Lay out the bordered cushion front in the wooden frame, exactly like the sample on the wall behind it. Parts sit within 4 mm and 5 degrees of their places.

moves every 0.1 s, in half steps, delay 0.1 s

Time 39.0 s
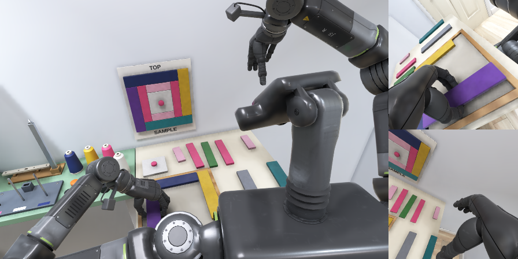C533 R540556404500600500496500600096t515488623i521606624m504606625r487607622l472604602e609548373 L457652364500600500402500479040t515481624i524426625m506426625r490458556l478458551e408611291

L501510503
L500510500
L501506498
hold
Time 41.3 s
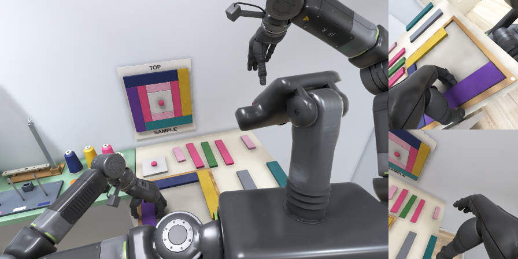C533 R540556404500600500496500600096t515488623i521606624m504606625r487607622l472604602e609548373 L452653363482598496404481479051t515486624i524420625m506420625r490460563l478460557e407609294

Lm500501500l500500501
L504498499t500502500i500499500m500499500r500500501l500500501
L512496502r500500501l500500501
L516482503501500498500i500499500
L514460503501500496500l501500501
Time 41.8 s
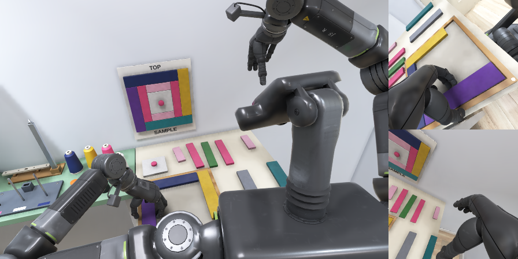C533 R540556404500600500496500600096t515488623i521606624m504606625r487607622l472604602e609548373 L453653364482598496404481478053t515487624i524419625m506419625r490460565l478461559e407609294

L526454505502500494500
L549472511
L574490517501502496500
L593498524501502496500
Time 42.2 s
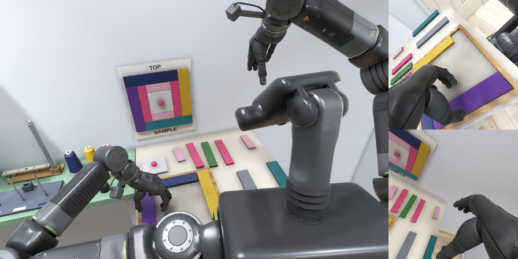C533 R540556404501600500496500600096t515488623i521606624m504606625r487607622l472604602e609548373 L458646365485599497404484478054t515488624i524419625m506419625r490460566l479461559e406608298

L605496528500502494500
L608496529
L610496530502502494500e509464613
L609498527502502494500
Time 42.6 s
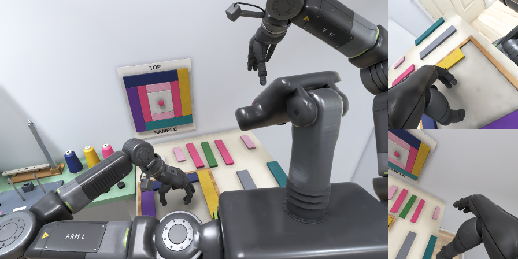C533 R540556405501600500496500600096t515488623i521606624m504606625r487607622l472604602e609548373 L478646371487599497403487480054t515488624i524419625m506419625r490460566l479461559e405603317

L607496527502502494500
L611498528502502494500
L608496529504502495500
L608496529502502494500e561472610
